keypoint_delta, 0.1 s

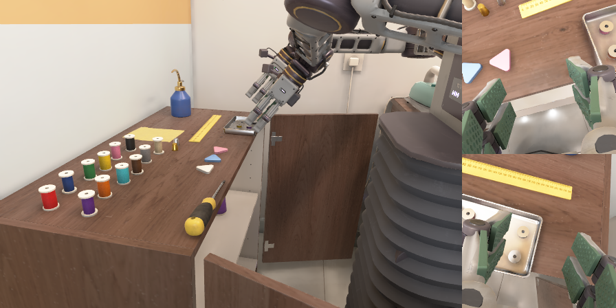R 90 232 1143, -60 79 16, 25 0 97, 70. L 76 255 897, -59 80 14, 23 0 97, 70. Camera 1160, 1 37 93, 100 -1 0

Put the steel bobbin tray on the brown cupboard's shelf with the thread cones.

R492510503511501539491501461 L500500500
